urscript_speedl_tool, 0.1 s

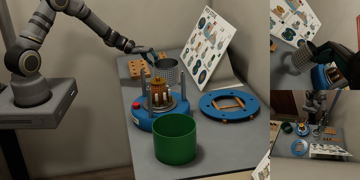R 19 610 1396, 42 90 -15, 84 -44 -31, 0, tips 13 36 105, 19 46 105, 7 46 106. Base. Camera 734, -5 46 89, 99 10 0

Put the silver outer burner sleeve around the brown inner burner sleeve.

speedl(in_tool([-0.062, 0.060, -0.087, 0.00, -0.20, 0.34]), a=5)
rq_move(255)
set_thumb([0.000, 0.000, 0.000])
set_index([0.000, 0.000, 0.000])
set_middle([0.000, 0.000, 0.000])
set_base([0.000, 0.000, 0.00])
